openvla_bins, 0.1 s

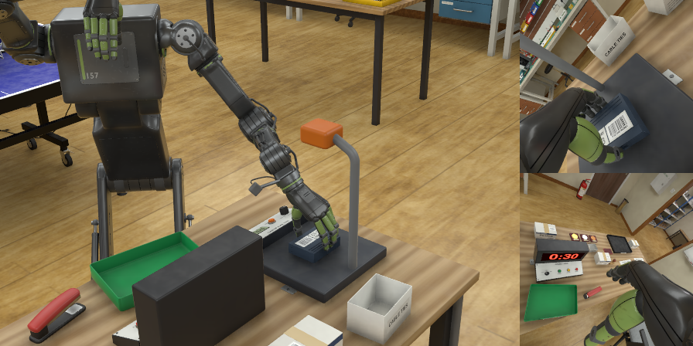R -328 -285 1584, 4 89 45, 4 44 -89, 96, tips 15 -12 123, 21 106 124, 4 106 125, -13 107 122, -28 104 102. L 131 165 1757, 13 85 51, -73 -26 63, 74, tips 15 -7 125, 21 -95 126, 4 -96 125, -13 -90 121, -27 -90 109. Camera 1748, -4 -89 -45

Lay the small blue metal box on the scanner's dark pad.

128 128 128 128 128 128 255 128 128 128 128 128 128 128 128 128 128 128 128 128 128 128 128 128 128 128 128 128 156 128 132 129 128 126 128 128 126 129 128 128 128 128 128 128
